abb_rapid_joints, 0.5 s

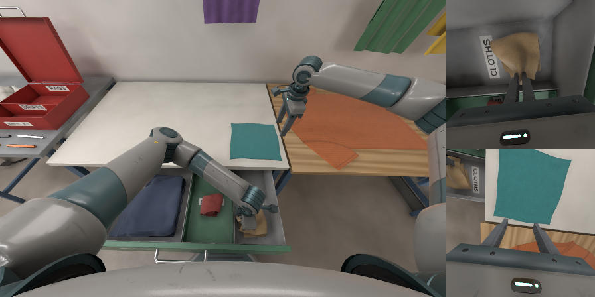R joints 88 45 -89 101 84 -87 -34, 637 -263 313, 9 0 -100, 100 0 9, 70. L joints 66 -2 -116 112 57 -78 35, 305 -93 53, 0 0 -100, -100 -3 0, 8. Torso joints 694. Base. Head 0 51. Camera 131 -2 794, 62 0 -78, 0 -100 0
T_ROB_R: MoveAbsJ [87.6,45.4,-89.1,101.2,83.9,-86.6,-33.9], vmax, fine, tool0;
T_ROB_R: g_MoveTo 70.3;
T_ROB_L: MoveAbsJ [65.9,-1.8,-116.3,111.7,57.2,-77.7,34.6], vmax, fine, tool0;
T_ROB_L: g_MoveTo 8.2;
Set_torso [694.1];
Set_base [0.0,0.0,0.0];
Set_head [0.1,51.5];

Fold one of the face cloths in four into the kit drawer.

T_ROB_L: MoveAbsJ [65.8,-4.5,-115.8,108.3,58.8,-77.3,31.1], vmax, fine, tool0;
T_ROB_L: g_MoveTo 5.1;
Set_base [-0.1,0.0,0.0];
